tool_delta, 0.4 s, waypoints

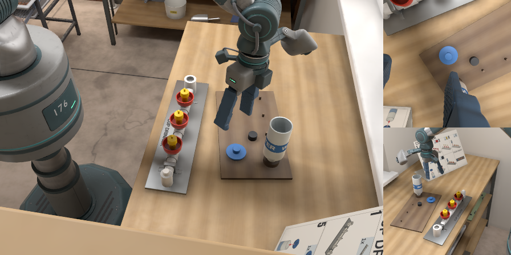R 127 605 592, -1 100 -2, 73 2 69, 73. Base. Camera 795, 0 75 66, 100 0 0

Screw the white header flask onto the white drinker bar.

R451569499498499426500 B500500500
